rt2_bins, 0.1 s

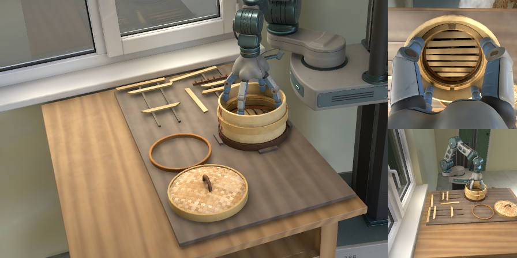R 353 213 131, 0 0 -100, 55 84 0, 160, tips 0 -90 158, 89 0 158, 0 89 159, -90 0 158. Base. Camera 622 1754 1045, -4 -84 -54, -99 11 -8

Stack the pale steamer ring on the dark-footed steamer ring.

0 128 128 127 128 128 128 0 128 128 128 129 128 128 128 128 128 128 128 128 128 128 128
